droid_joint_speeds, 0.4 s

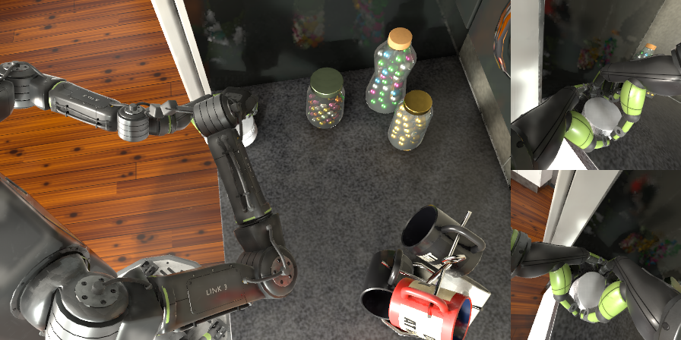R joints 46 23 -47 108 34 -86 29, 500 -49 46, 0 1 -100, 90 44 0, 52, tips 16 1 124, 13 90 125, 7 45 63, -10 43 56, -22 42 51. L joints 49 33 -81 110 -7 -46 135, 494 -45 27, 24 -81 -53, -97 -24 -7, 92, tips 15 -7 125, 26 -134 107, 6 -93 125, -9 -40 59, -21 -40 53. Torso joints 453. Camera 145 -502 942, 29 34 -90, 62 -78 -9

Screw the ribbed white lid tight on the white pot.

[0.00, 0.00, 0.00, 0.00, 0.00, 0.00, 0.00, 0.62, -0.004, -0.002, 0.000, 0.000, 0.000, 0.000, 0.000, 0.000, 0.000, 0.000, 0.000, 0.000, 0.000, 0.000, 0.000, 0.00, 0.00, 0.00, 0.00, 0.00, 0.00, 0.00, 0.00, 0.002, 0.051, -0.005, -0.003, 0.043, 0.032, 0.000, -0.041, 0.000, 0.000, 0.003, 0.005, -0.001, 0.000, 0.005, 0.000]
